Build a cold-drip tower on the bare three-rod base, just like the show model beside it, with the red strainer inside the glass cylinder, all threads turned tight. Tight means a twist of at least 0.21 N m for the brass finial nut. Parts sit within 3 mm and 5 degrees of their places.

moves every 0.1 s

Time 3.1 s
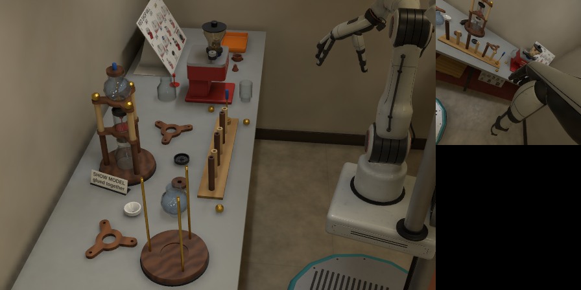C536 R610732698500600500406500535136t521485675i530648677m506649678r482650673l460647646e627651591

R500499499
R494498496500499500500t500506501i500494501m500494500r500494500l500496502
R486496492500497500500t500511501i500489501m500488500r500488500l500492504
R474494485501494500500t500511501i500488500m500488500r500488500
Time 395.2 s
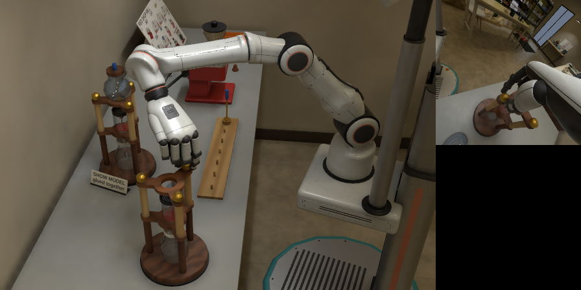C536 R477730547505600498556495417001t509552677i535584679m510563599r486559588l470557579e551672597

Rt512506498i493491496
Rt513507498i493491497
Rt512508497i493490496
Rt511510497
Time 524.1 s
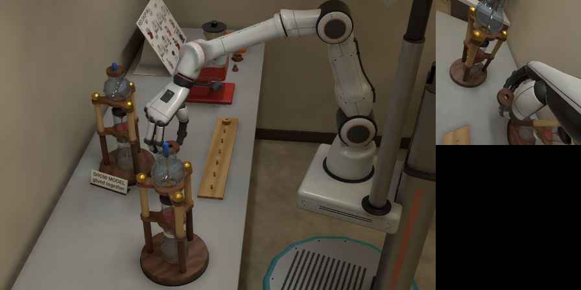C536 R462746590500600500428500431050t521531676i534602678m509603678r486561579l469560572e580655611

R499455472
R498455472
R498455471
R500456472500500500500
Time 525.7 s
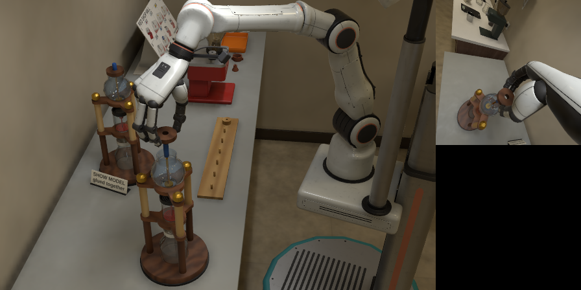C536 R467695533500600501428500430050t521531676i534602678m509603678r486561579l469560572e580655598

R502506497
R501501500499500500500
R501499501
hold
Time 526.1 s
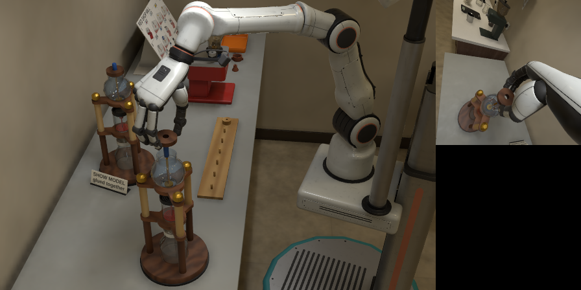C536 R467696532500600500428500430050t522531676i534602678m508603677r486561579l469560572e580655598

R501499501499500500500
R500500503497500497500
R498502505495500495500
R498505505
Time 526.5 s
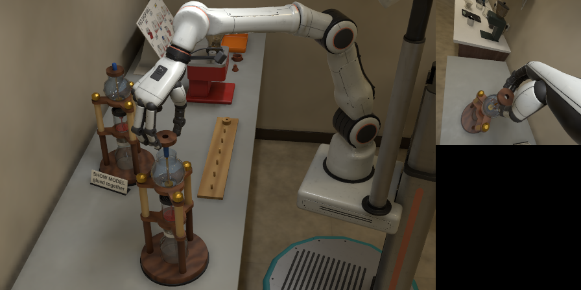C536 R467697533504600495428500430050t522531676i534602678m508603677r486561579l469560572e579656598

R500505502
R502504500t500512498i498493498m501495499
R502504500
R502505501
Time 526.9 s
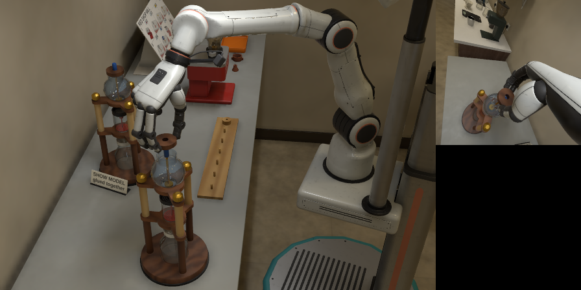C536 R467700533504600495428500430050t521531676i533602678m509603677r486561579l469560572e579656599

R501505501
R501504501
R501504501
R501505501
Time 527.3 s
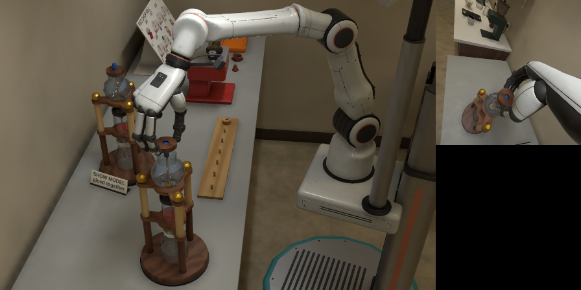C536 R467702533504600495428500430050t521531676i533602678m509603677r486561579l469560572e579656599

R501505501
R502505501
R502504501
R501505501
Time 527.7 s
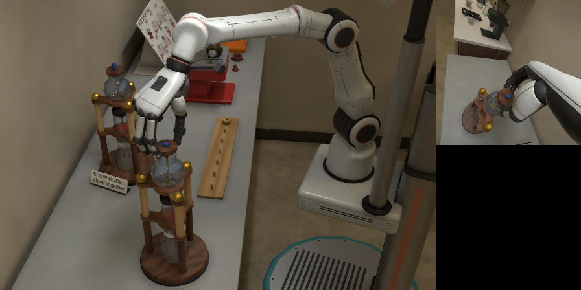C536 R467705533504600495428500430050t521531676i533602678m509603677r486561579l469560572e580655599

R501505500
R501505500
R502504501
R501504501
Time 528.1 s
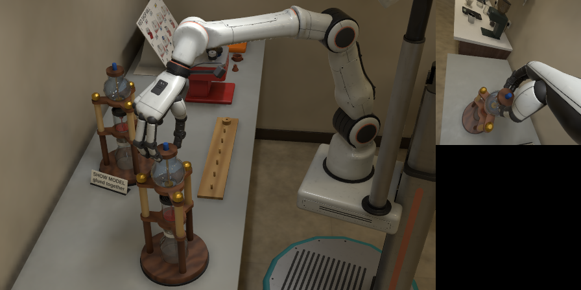C536 R467707533504600495428500430050t521531676i533602678m509603677r486561579l469560572e580655599

R501505501
R501504501
R501499501
hold
hold
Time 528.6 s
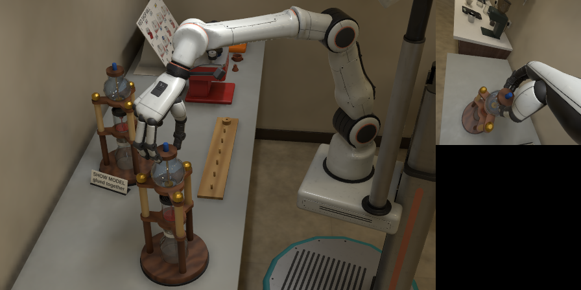C536 R467708533504600495428500430050t521531676i533602678m509603677r486561579l469560572e580655599

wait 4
R502499501t500506500i500497500m500497500
R502498501t500499500i500501500m500501500
hold
Rt500498500i500502500m500502500
Rt500498500i500502500m500502500
